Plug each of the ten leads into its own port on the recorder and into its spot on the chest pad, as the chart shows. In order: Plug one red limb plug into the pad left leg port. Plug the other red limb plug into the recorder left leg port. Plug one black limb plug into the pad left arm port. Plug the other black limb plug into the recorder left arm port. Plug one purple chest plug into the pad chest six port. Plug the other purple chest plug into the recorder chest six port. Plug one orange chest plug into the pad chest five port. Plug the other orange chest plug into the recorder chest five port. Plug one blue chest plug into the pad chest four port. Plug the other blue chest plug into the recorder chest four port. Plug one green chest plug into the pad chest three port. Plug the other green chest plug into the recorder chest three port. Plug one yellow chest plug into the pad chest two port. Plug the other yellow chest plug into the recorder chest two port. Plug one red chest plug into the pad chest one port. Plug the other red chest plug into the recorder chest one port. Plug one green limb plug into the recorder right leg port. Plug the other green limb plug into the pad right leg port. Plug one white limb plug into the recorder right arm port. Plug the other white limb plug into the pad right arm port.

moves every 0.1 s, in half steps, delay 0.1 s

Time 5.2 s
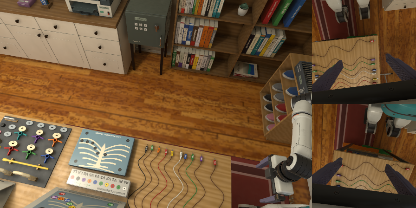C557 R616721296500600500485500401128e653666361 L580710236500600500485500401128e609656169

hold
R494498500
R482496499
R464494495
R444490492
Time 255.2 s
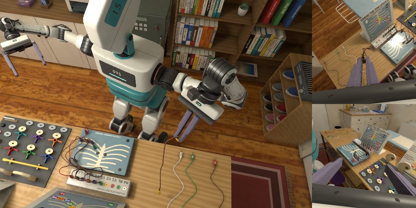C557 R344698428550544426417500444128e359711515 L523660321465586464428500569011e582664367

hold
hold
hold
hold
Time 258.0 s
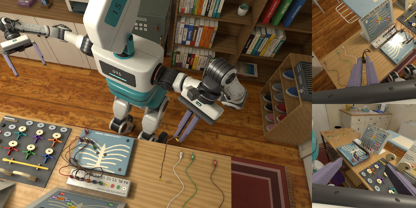C557 R344698428550544426417500444128e359711515 L523660321465586464428500569011e582664367

hold
hold
hold
hold
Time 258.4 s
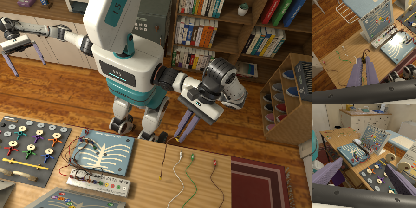C557 R344698428550544426417500444128e359711515 L523660321465586464428500569011e582664367

hold
hold
hold
hold
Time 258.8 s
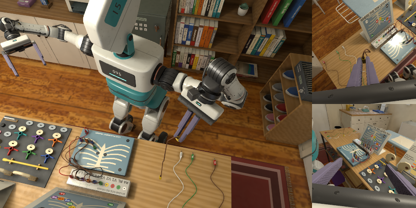C557 R344698428550544426417500444128e359711515 L523660321465586464428500569011e582664367

hold
hold
hold
hold
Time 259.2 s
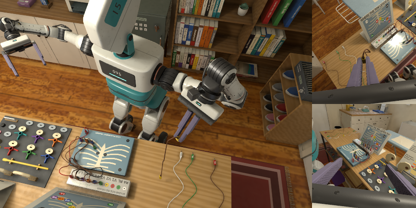C557 R344698428550544426417500444128e359711515 L523660321465586464428500569011e582664367

hold
hold
hold
hold
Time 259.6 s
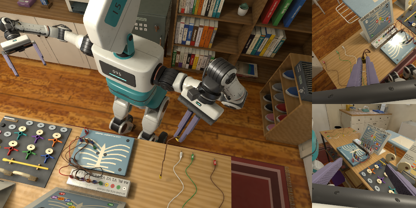C557 R344698428550544426417500444128e359711515 L523660321465586464428500569011e582664367

L490508499500504500500
L478520500498506502500e501520490
L460536501496510504500e501530486
L442550504496516506500e505534490
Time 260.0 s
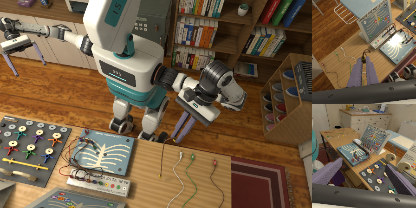C557 R344698428550544426417500444128e359711515 L519663321463586464430500572011e582666366

L427560505495520508500
L419568506495522510500
L417572506495522510500
L417572508493522510500
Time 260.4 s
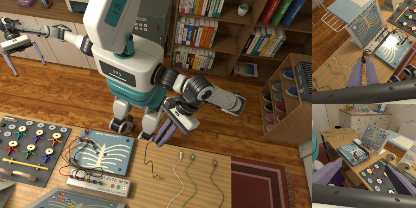C557 R344698428550544426417500444128e359711515 L503677322454582467442500581011e583673365

L417572512495522510500
L416570518495524512500
L418570524495524512500
L420570526495522510500
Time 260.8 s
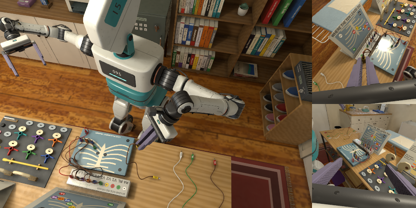C557 R344698428550544426417500444128e359711515 L485692325443578472456500590011e584678365

L420570528497522510500
L420570530497522512500
L420570530497522512500e485492483
L422570528497520510500
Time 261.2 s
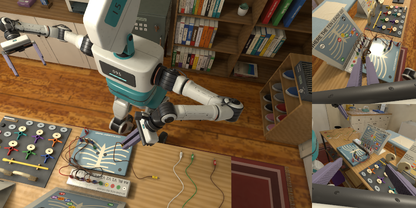C557 R344698428550544426417500444128e359711515 L468708331434573481471499596011e582680362

L424572526497516508500
L428576525498512506500
L432578523
L434580523
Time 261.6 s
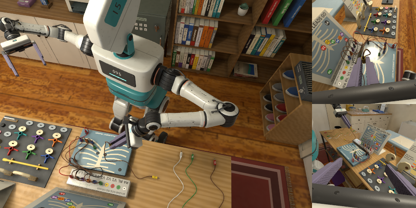C557 R344698428550544426417500444128e359711515 L451724337429569487482500598011e575676355

L434582523e426490444
L434582521e420504444
L434580521e416524446
L434578521500500502500e413544453
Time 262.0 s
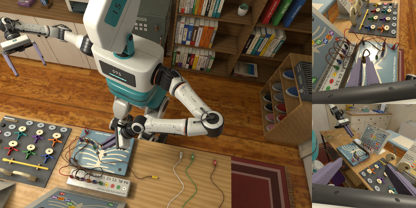C557 R344698428550544426417500444128e359711515 L437742342429569488482500598011e559675343

L443576518e424556464
L455570513e440556475
L471558508
L484546503
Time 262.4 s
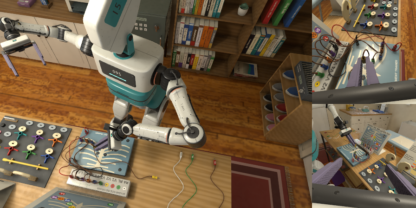C557 R344698428550544426417500444128e359711515 L426756346429569488483499599011e543685334

L494532500
L498520498
hold
L500502500
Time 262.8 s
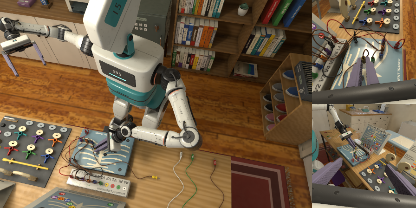C557 R344698428550544426417500444128e359711515 L424764347428569487482500598011e540692334

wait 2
L504506498
L506510498
L506514496500500502500
L504518496498500504500
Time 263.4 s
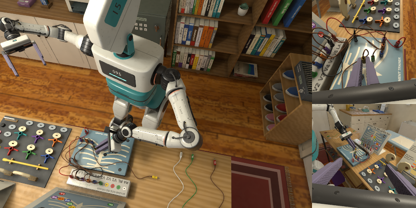C557 R344698428550544426417500444128e359711515 L425765347428569488483500598011e541693334

L500516496
L496512498
L496512500
L496514500
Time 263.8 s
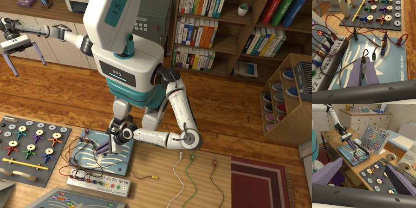C557 R344698428550544426417500444128e359711515 L425769346427568487483500598011e542697334

L498516500
L500518500
L500524500
L502524500
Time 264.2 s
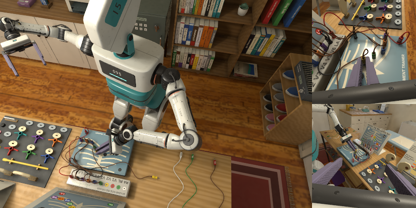C557 R344698428550544426417500444128e359711515 L425771346427567487483501598011e541699334

L502526498
L502526498502500496500e500516502
L502520500
hold
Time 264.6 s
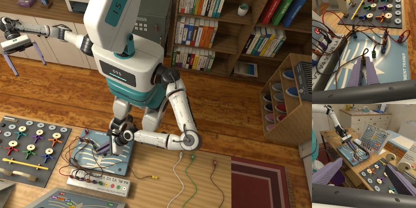C557 R344698428550544426417500444128e359711515 L425773346426566487483501599011e542702335

hold
L502510500
L502500500
L502496500
hold
